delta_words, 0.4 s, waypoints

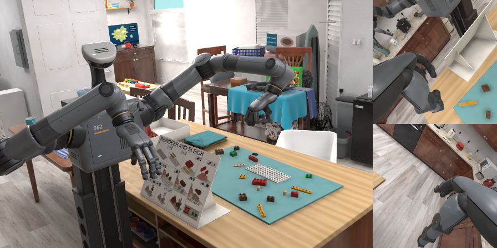R -160 454 1057, 0 100 0, 62 0 -78, 96, tips 17 -13 122, 29 106 123, 6 107 125, -18 107 121. L 248 485 1450, 3 100 0, 94 -3 34, 16, tips 18 -24 107, 26 -69 109, 6 -44 75, -13 -41 67. Base. Camera 862, -2 30 95, 100 8 0

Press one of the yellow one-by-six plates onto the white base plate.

R right 1 L right 39 down 26 away 78 tipnear 1 ccw 8 tipright 3 open 1t500500500i500500500m500500501r500500500 B500500500
